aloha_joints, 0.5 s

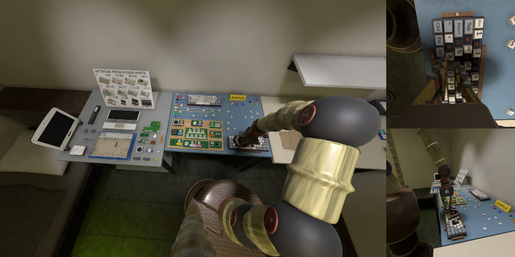R joints -6 8 47 101 1 23 -108, 473 51 51, 0 0 -100, 92 40 0, 14. Torso joints 249. Base. Camera 33 221 919, 40 21 -89, 46 -89 0
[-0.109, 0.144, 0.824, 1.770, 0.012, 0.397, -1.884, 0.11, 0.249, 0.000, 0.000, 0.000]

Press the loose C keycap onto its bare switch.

[-0.109, 0.144, 0.823, 1.771, 0.007, 0.399, -1.880, 0.07, 0.249, 0.000, 0.000, 0.000]
